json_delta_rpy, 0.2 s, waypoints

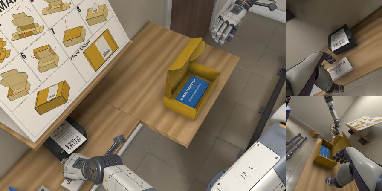R 394 -262 954, 7 37 -93, 18 91 37, 60, tips 15 9 124, 21 84 126, 4 85 126, -12 85 121, -27 87 110. L 559 449 870, 7 -1 -100, -100 -6 -7, 77, tips 15 -1 124, 24 -93 125, 6 -93 125, -10 -40 66, -21 -39 60. Base. Camera 176 699 1809, 32 -52 -79, -85 -53 0

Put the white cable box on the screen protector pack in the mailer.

{"right": {"position": {"x": 0.6, "y": -0.3, "z": -0.2}, "rotation": {"roll": 0.1, "pitch": 0.1, "yaw": 0.0}, "grip": 0.63, "thumb": {"thumb_x": 0.1, "thumb_y": -0.2, "thumb_z": 0.0}, "index": {"index_x": 0.0, "index_y": 0.2, "index_z": 0.0}, "middle": {"middle_x": 0.0, "middle_y": 0.2, "middle_z": 0.0}, "ring": {"ring_x": 0.0, "ring_y": 0.7, "ring_z": 0.0}, "little": {"little_x": 0.0, "little_y": -0.6, "little_z": -0.1}}, "left": {"position": {"x": 26.1, "y": -0.2, "z": -4.0}, "rotation": {"roll": 0.3, "pitch": -0.1, "yaw": 0.1}, "thumb": {"thumb_x": 0.3, "thumb_y": -0.2, "thumb_z": 0.3}, "index": {"index_x": 0.0, "index_y": -0.1, "index_z": 0.0}, "middle": {"middle_x": 0.0, "middle_y": -0.2, "middle_z": 0.0}, "ring": {"ring_x": 0.0, "ring_y": 0.1, "ring_z": 0.0}, "little": {"little_x": 0.3, "little_y": -0.1, "little_z": -0.8}}, "base": {"forward": 0.0, "left": -0.1, "turn_left": 0.0}}
